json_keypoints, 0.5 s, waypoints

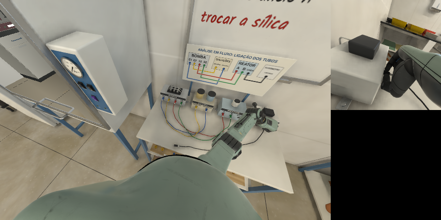R 733 -520 34, 32 -22 -92, -11 -97 20, 2, tips 19 40 127, 25 69 130, 8 54 75, -13 52 67. Base. Camera 101 25 756, 58 21 -79, 34 -94 0
{"arm": {"points": [694.2, -493.2, 143.9, 734.1, -509.3, 31.3, 731.5, -530.9, 35.7], "thumb": [19.4, 40.3, 127.4], "index": [24.5, 69.2, 130.4], "middle": [8.3, 53.9, 75.3], "ring": [-13.5, 51.5, 67.5]}, "base": [0.0, 0.0, 0.000]}

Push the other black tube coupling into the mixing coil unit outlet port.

{"arm": {"points": [693.3, -493.8, 142.9, 733.4, -504.9, 29.2, 729.8, -536.2, 35.5], "thumb": [22.0, 35.1, 128.7], "index": [23.4, 77.7, 130.1], "middle": [8.3, 53.6, 86.0], "ring": [-13.5, 49.4, 76.1]}, "base": [-0.2, 0.0, -0.001]}
